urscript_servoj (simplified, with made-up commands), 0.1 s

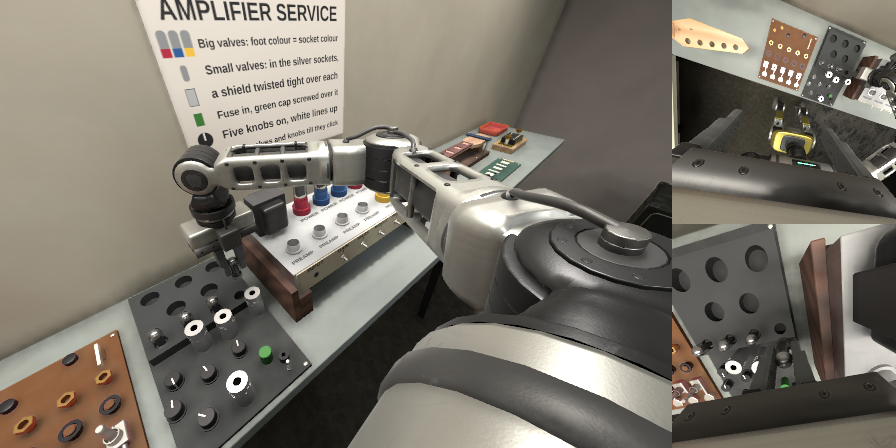R joints 80 40 -84 90 83 -89 55, 490 -192 114, 1 0 -100, -9 -100 0, 21. L joints 165 9 -144 56 162 -115 26, 374 155 578, 0 0 -100, 0 -100 0, 110. Torso joints 485. Base. Head -48 38. Camera 98 -64 497, 53 -59 -61, -74 -67 0
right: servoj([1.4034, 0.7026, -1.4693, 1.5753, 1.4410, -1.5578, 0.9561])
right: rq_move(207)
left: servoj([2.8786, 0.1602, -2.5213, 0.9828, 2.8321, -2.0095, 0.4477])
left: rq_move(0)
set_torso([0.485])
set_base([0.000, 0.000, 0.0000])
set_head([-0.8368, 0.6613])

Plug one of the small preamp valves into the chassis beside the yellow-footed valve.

right: servoj([1.4686, 0.7930, -1.4343, 1.6463, 1.5046, -1.6358, 0.9356])
right: rq_move(255)
left: servoj([2.8785, 0.1592, -2.5209, 0.9824, 2.8324, -2.0095, 0.4482])
set_base([0.000, 0.000, -0.0005])
